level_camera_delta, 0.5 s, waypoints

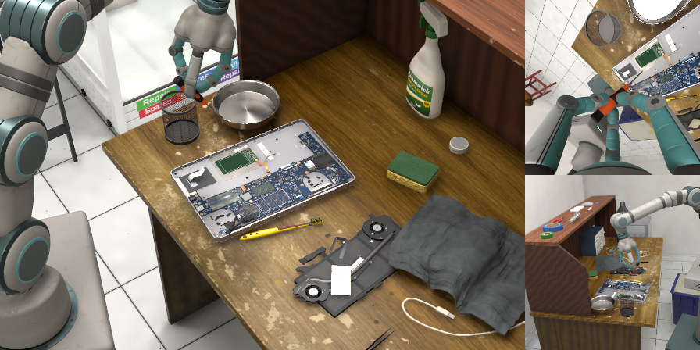R -171 1117 1351, -28 95 -11, 75 14 -65, 18, tips 0 -18 177, 17 9 178, -17 11 178. Camera 1361, -2 71 70, 100 3 0

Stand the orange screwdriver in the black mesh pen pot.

R432500608493501522485t500518490i479490487m521481484
